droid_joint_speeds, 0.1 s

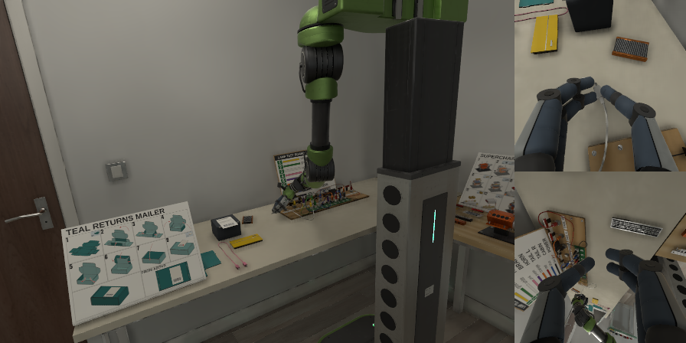R joints 67 5 102 61 -99 122, 364 -516 237, 24 32 -92, -94 -17 -31, 16, tips 0 -17 145, 12 16 147, -12 16 147. L joints -27 6 68 122 53 20, 530 186 71, 13 73 -67, 96 -25 -9, 6, tips 0 9 145, 12 -17 147, -12 -10 145. Torso joints 764. Base. Camera -649 822 604, 88 -41 -23, -44 -89 -9

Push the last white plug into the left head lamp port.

[0.00, 0.00, 0.00, 0.00, 0.00, 0.00, 0.88, 0.000, 0.000, 0.000, 0.000, 0.000, 0.000, 0.000, 0.000, 0.000, -0.02, 0.06, 0.05, -0.06, 0.08, 0.62, 1.00, 0.000, 0.000, 0.000, 0.000, 0.000, 0.000, 0.000, 0.000, 0.000, 0.000, 0.000, 0.000, 0.00]
